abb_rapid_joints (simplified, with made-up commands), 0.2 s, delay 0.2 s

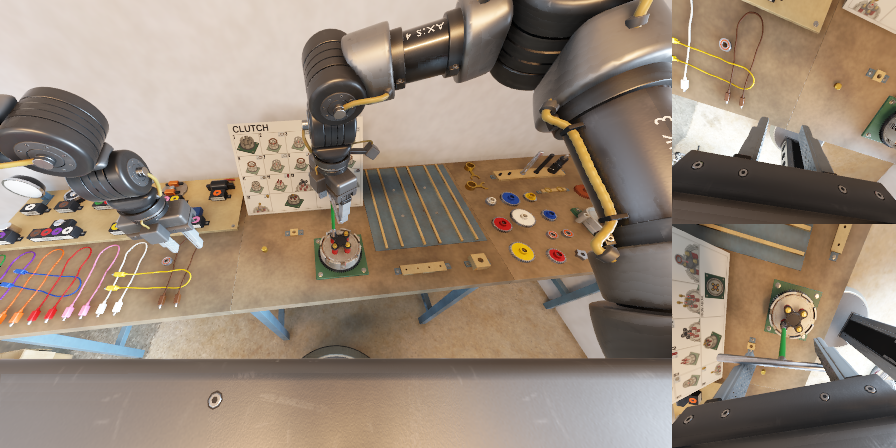R joints 113 -2 -108 98 -68 20 66, 472 8 231, 1 0 -100, -84 -55 -1, 80. L joints 118 55 -120 135 -74 6 0, 386 345 193, 0 0 -100, 22 -98 0, 43. Torso joints 758. Base. Head 0 54. Camera 123 0 640, 58 0 -81, 0 -100 0
T_ROB_R: MoveAbsJ [113.5,-1.7,-107.9,97.6,-68.4,20.4,66.1], v10, fine, tool0;
T_ROB_R: g_MoveTo 80.4;
T_ROB_L: MoveAbsJ [117.8,54.5,-119.9,135.1,-74.2,6.4,0.0], v10, fine, tool0;
T_ROB_L: g_MoveTo 42.8;
Set_torso [757.7];
Set_base [0.0,0.0,0.0];
Set_head [-0.1,54.3];

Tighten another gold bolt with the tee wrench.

T_ROB_R: MoveAbsJ [113.9,-1.7,-108.7,97.2,-67.7,21.3,68.5], v20, fine, tool0;
T_ROB_L: MoveAbsJ [117.9,54.5,-119.9,135.2,-74.2,6.4,0.1], v10, fine, tool0;
